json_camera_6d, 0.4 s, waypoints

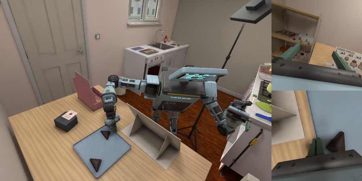R -160 311 1027, 16 93 33, -67 35 -66, 3. L 574 189 769, -62 43 -66, -78 -43 45, 110. Base. Camera 850, 10 -84 -54
{"right": {"position": [-0.160, 0.311, 1.027], "rotation": [0.728, 0.117, -0.675, -0.666, 0.349, -0.659], "gripper": 0.003}, "left": {"position": [0.574, 0.189, 0.769], "rotation": [0.091, -0.790, -0.606, -0.781, -0.434, 0.448], "gripper": 0.110}, "base": [0.000, 0.000, 0.000]}

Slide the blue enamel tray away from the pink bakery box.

{"right": {"position": [-0.235, 0.363, 0.933], "rotation": [0.770, 0.098, -0.630, -0.616, 0.370, -0.696], "gripper": 0.000}, "left": {"position": [0.573, 0.190, 0.769], "rotation": [0.091, -0.790, -0.606, -0.781, -0.434, 0.448], "gripper": 0.110}, "base": [0.000, 0.000, 0.000]}
